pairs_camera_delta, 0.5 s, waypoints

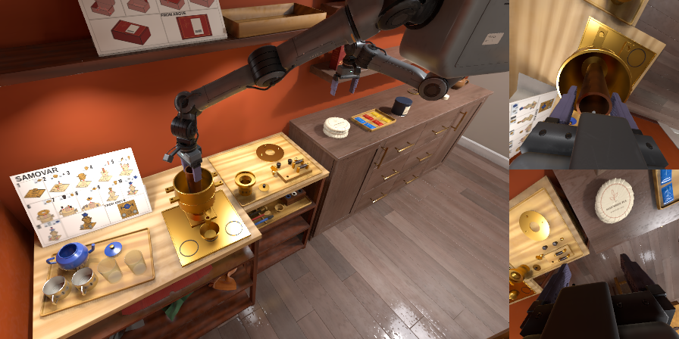R 429 -383 1274, -3 74 67, 96 -17 22, 94. L -241 14 1012, -3 74 67, 68 50 -53, 63. Base. Camera 1732, 3 -74 -67

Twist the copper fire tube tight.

R: position x=+0 y=+0 z=+0 | L: grip=-21 | base forward=+0 left=+0 turn_left=+0.0
